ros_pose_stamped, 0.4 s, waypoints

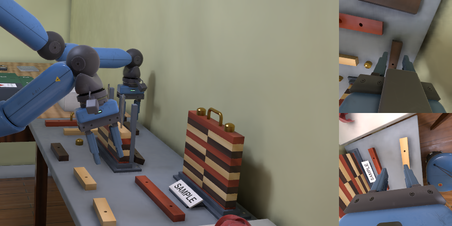R 402 -398 142, 28 -16 -95, -96 5 -29, 44. L 680 311 48, 0 0 -100, 100 0 0, 44. Base. Camera 85 -1489 520, 38 90 -23, 93 -37 9
right_pose: {position: {x: 0.4018, y: -0.3980, z: 0.1423}, orientation: {x: -0.673, y: 0.722, z: -0.153, w: 0.048}}
right_gripper: {position: 0.0443}
left_pose: {position: {x: 0.6802, y: 0.3110, z: 0.0483}, orientation: {x: 0.708, y: 0.706, z: -0.001, w: 0.000}}
left_gripper: {position: 0.0436}
base: {forward: 0.0000, left: 0.0000, turn_left: 0.000}

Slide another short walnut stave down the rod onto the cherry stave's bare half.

right_pose: {position: {x: 0.4018, y: -0.3979, z: 0.1420}, orientation: {x: -0.673, y: 0.722, z: -0.153, w: 0.048}}
left_pose: {position: {x: 0.6800, y: 0.3113, z: 0.0202}, orientation: {x: 0.708, y: 0.706, z: 0.000, w: 0.001}}
base: {forward: 0.0002, left: 0.0000, turn_left: 0.000}
